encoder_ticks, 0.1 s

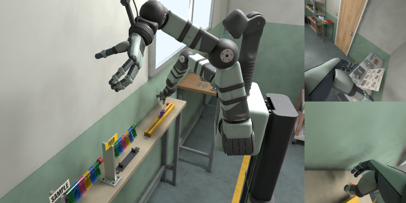R joints 115 38 -16 84 19 19 22, 452 -631 908, 7 -17 -98, 42 -89 19, 32, tips 13 17 105, 20 61 105, 5 61 105, -8 34 55. L joints 169 -9 -14 60 75 -53 72, 440 420 1549, 79 44 -43, 60 -71 36, 81, tips 13 10 103, 18 -89 104, 3 -89 105, -11 -90 102. Torso joints 814. Base. Camera 226 963 1774, 16 -86 -48, -98 -19 1
3352,2485,1866,3003,2259,2265,2301,32,13,17,105,20,61,105,5,61,105,-8,34,55,3968,1949,1886,2735,2898,1448,2870,81,13,10,103,18,-89,104,3,-89,105,-11,-90,102,814,0,0,2048

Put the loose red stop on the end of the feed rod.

3351,2485,1866,3000,2259,2264,2300,32,13,17,105,20,61,105,5,61,105,-8,34,55,3967,1948,1886,2734,2898,1448,2869,81,13,10,103,18,-89,104,3,-89,105,-11,-90,102,814,0,0,2048
